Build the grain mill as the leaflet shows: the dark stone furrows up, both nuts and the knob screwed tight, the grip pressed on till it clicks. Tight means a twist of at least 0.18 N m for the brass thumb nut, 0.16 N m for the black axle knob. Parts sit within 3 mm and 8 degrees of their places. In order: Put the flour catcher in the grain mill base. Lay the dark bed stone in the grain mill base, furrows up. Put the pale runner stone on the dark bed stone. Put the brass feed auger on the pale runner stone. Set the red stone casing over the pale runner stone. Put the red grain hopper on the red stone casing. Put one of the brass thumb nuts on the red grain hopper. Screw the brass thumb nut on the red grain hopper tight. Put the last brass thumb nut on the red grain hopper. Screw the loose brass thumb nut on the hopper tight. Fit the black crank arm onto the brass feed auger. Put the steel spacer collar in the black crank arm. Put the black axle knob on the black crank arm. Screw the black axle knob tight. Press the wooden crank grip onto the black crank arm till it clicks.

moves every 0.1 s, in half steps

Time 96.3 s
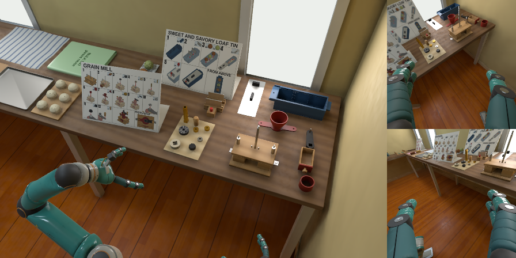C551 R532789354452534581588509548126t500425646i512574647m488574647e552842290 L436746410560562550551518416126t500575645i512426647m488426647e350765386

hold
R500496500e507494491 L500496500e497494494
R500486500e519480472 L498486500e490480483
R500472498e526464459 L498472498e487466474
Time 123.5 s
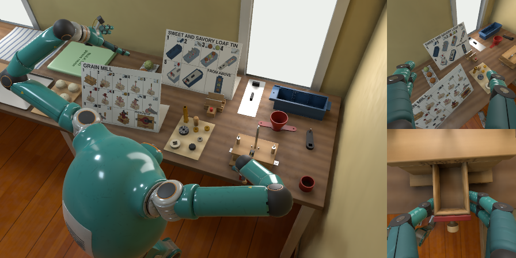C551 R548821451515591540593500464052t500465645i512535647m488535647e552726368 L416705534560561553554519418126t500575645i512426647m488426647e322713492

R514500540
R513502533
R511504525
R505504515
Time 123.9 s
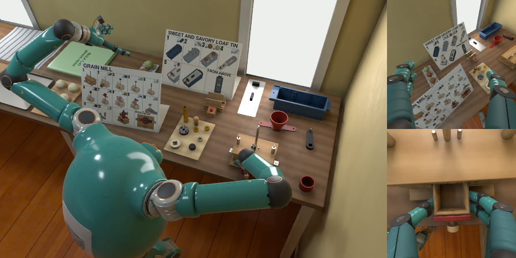C551 R550822458515591540593500464052t500465645i512535647m488535647e553727375 L416705534560561553554518418126t500575645i512426647m488426647e322713492

R502500504
hold
hold
Rt500515497i500488498m500488498
R500498500t500505499i500496499m500496499
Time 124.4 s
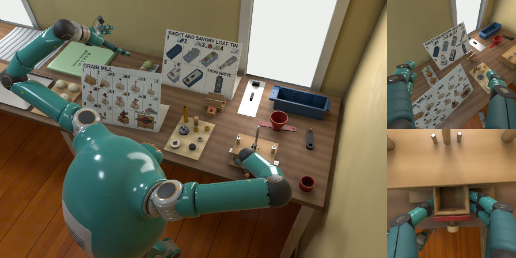C551 R551822459515591540593500464053t500465645i512535647m488535647e553727375 L416705534560561552554518418126t500575645i512426647m488426647e322713492

Rt500499500i500501500m500501500
Rt500498500i500502500m500502500
Rt500497500i500503500m500503500
Rt500496500i500504500m500504500
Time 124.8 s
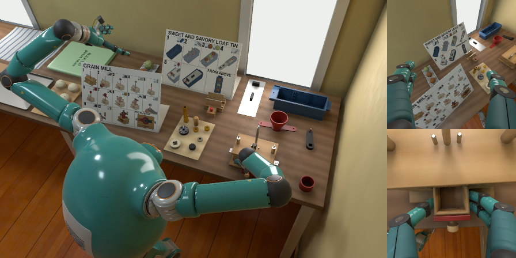C551 R551822459515590540593500464058t500462645i512537647m488537647e553727375 L416705534560561552554518418126t500575645i512426647m488426647e322713492

Rt500492500i500507500m500507500
hold
Rt500496500
R498500496
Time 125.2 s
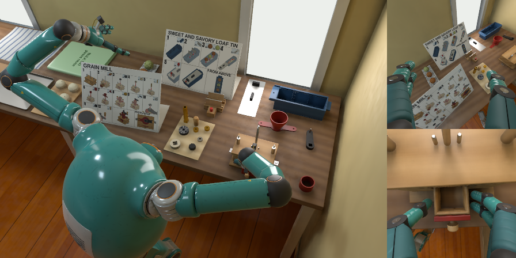C551 R551822459515590540593500464071t500455645i512543647m488543647e553727375 L416705534560561552554518418126t500575645i512426647m488426647e322713492

R491498473e496492481
R481498450
R476498439
R482502438500500500500
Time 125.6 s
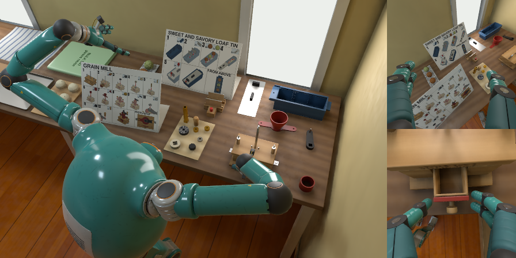C551 R547822450515590540593500464071t500455645i512544647m488544647e552726367 L416705534560561552554518418126t500575645i512426647m488426647e322713492

R507500448502500498500
R532502459504500498500
R543504474506500499500
R541502488506500499500
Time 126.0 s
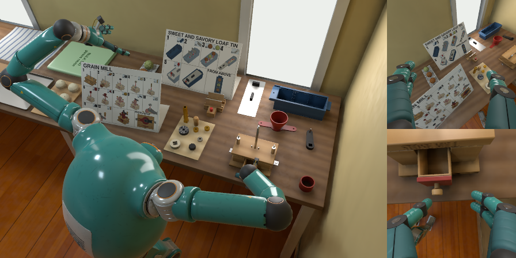C551 R552822441516589543593500464071t500455645i512544647m488544647e550726356 L416705534560561552554518418126t500575645i512426647m488426647e322713492

R529502507
R520500524
R514500536e508494535
R514500538
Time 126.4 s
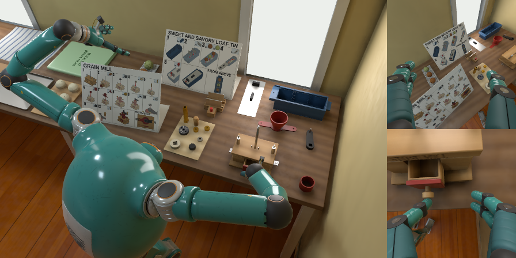C551 R557822445517588544593500464072t500455645i512544647m488544647e551726360 L416705534560561553554518418126t500575645i512426647m488426647e321713491

R513500533
R509500527
R508498523
R506500517
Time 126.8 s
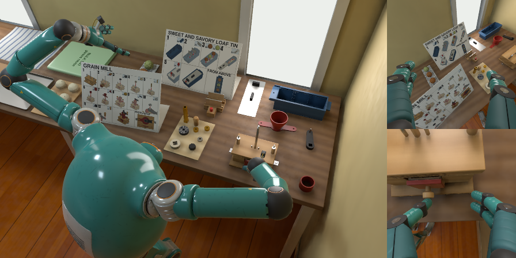C551 R559822451517588544593500464072t500455645i512544647m488544647e552726366 L416705534560561552554518418126t500575645i512426647m488426647e321712491

R505500509
hold
hold
hold
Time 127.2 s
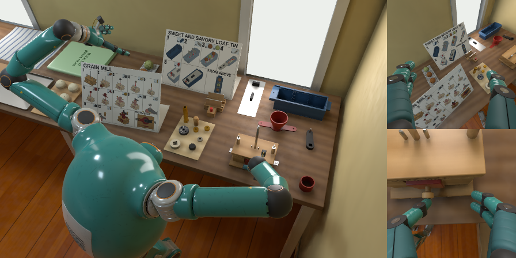C551 R560822452516588544593500464072t500454645i512544647m488544647e552726367 L416705534560561553554519418126t500575645i512426647m488426647e321712491

R492486479
R482470456
R480448446
R477434453500502502500t500504500i500496500m500496500
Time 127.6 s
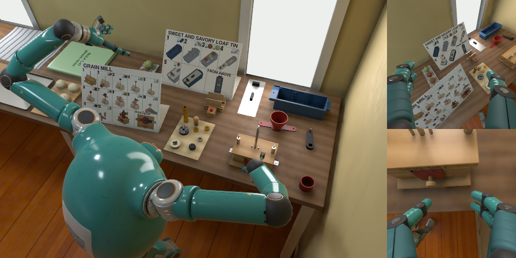C551 R557816445517588544593500464072t500455645i512544647m488544647e549724357 L416705534560561552554518418126t500575645i512426647m488426647e321713491

R470444479501518510500i500498500m500497500
R463466508502534518500t500510500i500493500m500493500
R459484530503548524500t500503500i500498500m500498500e510490535
R453494541505556529500t500509499i500492499m500492499e515492554
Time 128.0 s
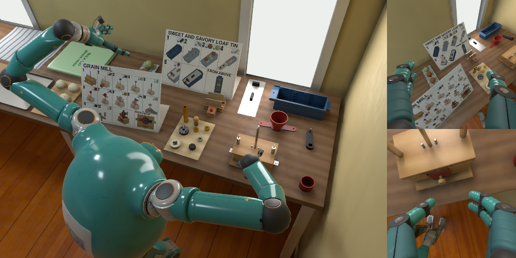C551 R550807445516589542582512444060t500462646i512539647m488539647e548720355 L416705534560561553554518418126t500575645i512426647m488426647e322713492

R451500547505558529500t500497500i500501500m500501500e515496564
R451500547505560529500
R449502549505560529500
R447508549505560529500t500498500i500501500
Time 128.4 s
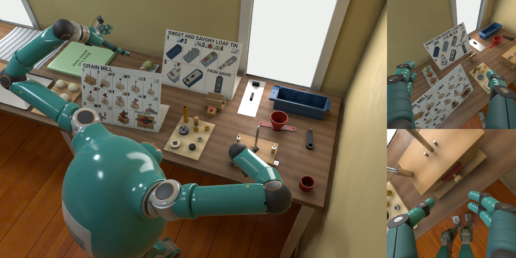C551 R539807455514591539546529416062t500460646i512539647m488539647e551721369 L416705534560561553554518418126t500575645i512426647m488426647e321712491

R448502551505560527500e509506569
R448502551505560527500e502502577
R448502551503560524500e500510576
R448498555505560525500e496512574
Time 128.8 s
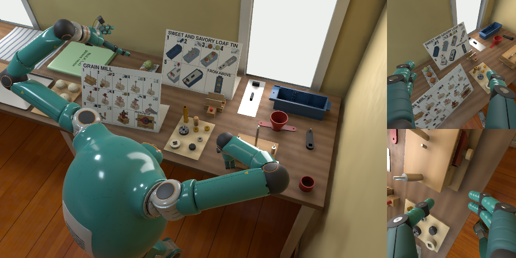C551 R529808465512592537505537407063t500459645i512539647m488539647e552722385 L416705534560561552554518418126t500575645i512426647m488426647e322713492

R446506553503562526500e492518578
R446506555503562524500e490522577
R444504557503560524500e484518577
R442510554503560524500e480522578
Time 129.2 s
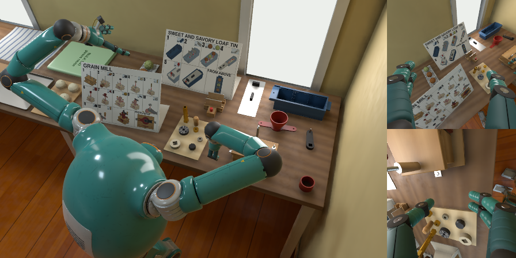C551 R517809477511593534457535417063t500459645i512539647m488539647e549727402 L416705534560561553554519418126t500575645i512426647m488426647e322713492

R442506558504562523500e474520576
R440508558502562522500e470524575
R440508558502562522500e464526575
R437510560502562522500e462528572
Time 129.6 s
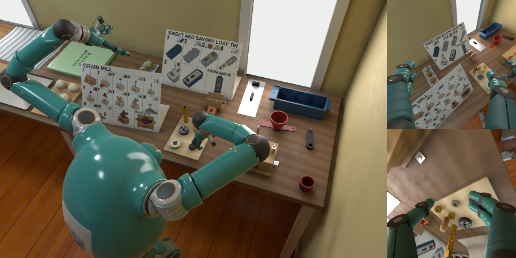C551 R504810489509595531419525447063t500459645i512539647m488539647e543732419 L416705534560561553554519418126t500575645i512426647m488426647e322713492

R437508564504562521500e454526572
R437510564502562520500e451528569
R435508568502562520500e443526568
R434512570502562520500
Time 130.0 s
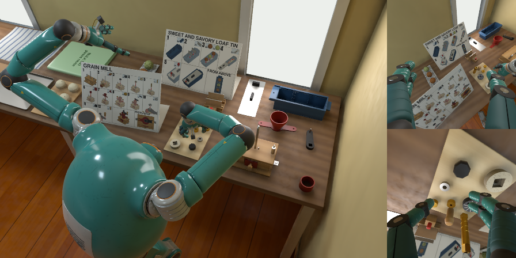C551 R488813505507596527400508496063t500459645i512539647m488539647e532738435 L416705534559561553554519418126t500575645i512426647m488426647e322713492

R432508573502562520500
R437510568500560518500
R459504544501538510500
hold
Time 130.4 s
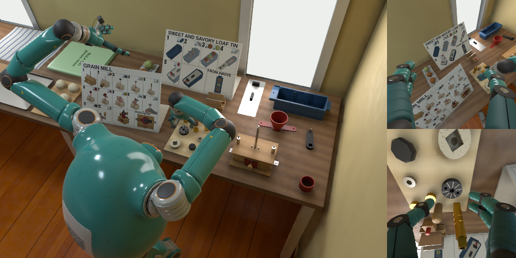C551 R476815518506597525407496536063t500459645i512539647m488539647e518743446 L416705535559561553554518418126t500575645i512426647m488426647e322713492

hold
R502500498
R500506500
R500526500
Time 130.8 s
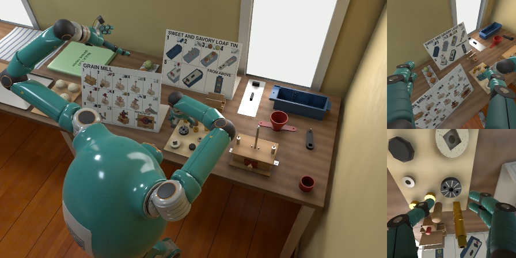C551 R476815518506597526407496536063t500459645i512539647m488539647e518743446 L416705534560561553554519418126t500575645i512426647m488426647e322713492

R500546500
R500548500
R502540500t500504500i500496500m500496500
R500524500t500505500i500495500m500495500
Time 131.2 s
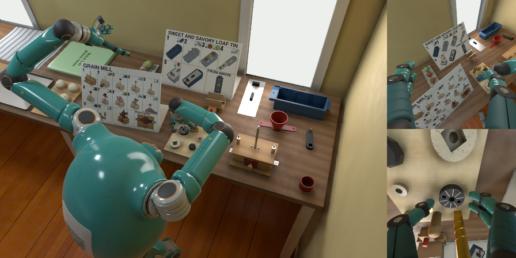C551 R476823518506597525407496536063t500459645i512539647m488539647e517749447 L416705534560561552554518418126t500575645i512426647m488426647e322713492

R498512500t500505500i500495500m500495500
R500504500t500505500i500495500m500495500
Rt500505500i500495500m500495500
Rt500505500i500495500m500495500
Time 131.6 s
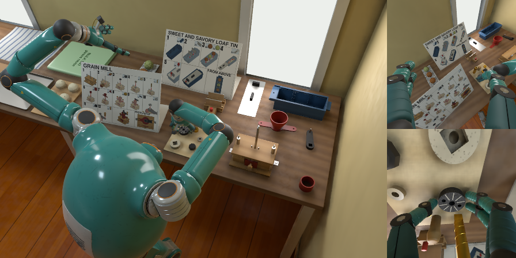C551 R476826518506597526407496536049t500466646i512533647m488533647e517750447 L416705534560561553554518418126t500575645i512426647m488426647e322713492

Rt500505500i500495500m500495500
Rt500502500i500495500m500495500
Ri500499500m500499500
Rt500506499i500496499m500496499
Rt500510497i500494498m500494498
Rt500511497i500493498m500493498
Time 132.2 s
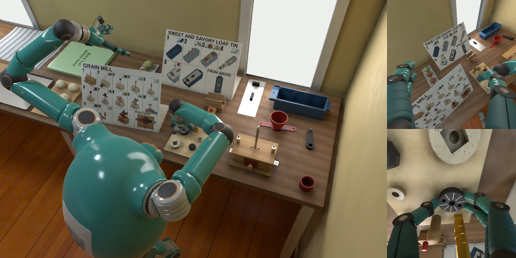C551 R476826518506597526407496536043t500470645i512529646m488530646e517750447 L416705534560561552554518418126t500575645i512426647m488426647e322713492

Rt500511497i500492498m500492498
hold
R500498500t500510498
R500486500
R500470500
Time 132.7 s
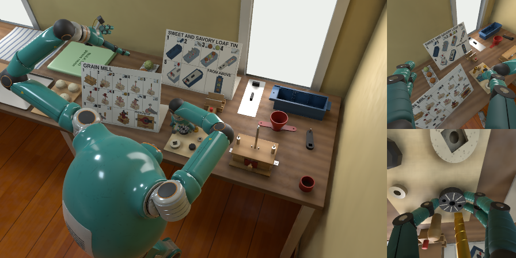C551 R476824518506596526407496536043t500470645i512529646m488530646e517749447 L416705534560561552554518418126t500575645i512426647m488426647e322713492

R500456500
R500450500
R500464500
hold
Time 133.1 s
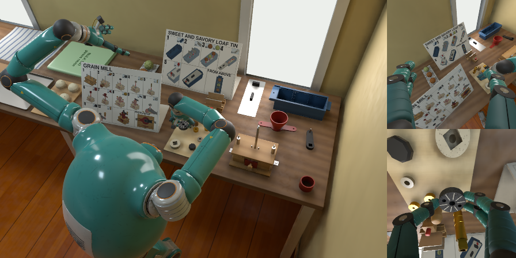C551 R476816518506596526407496536043t500470645i512529646m488530646e518744446 L416705534560561553554518418126t500575645i512426647m488426647e322713492

hold
hold
R524470482500492502500
R550440465498484502500e554456459
R563428458498482500500
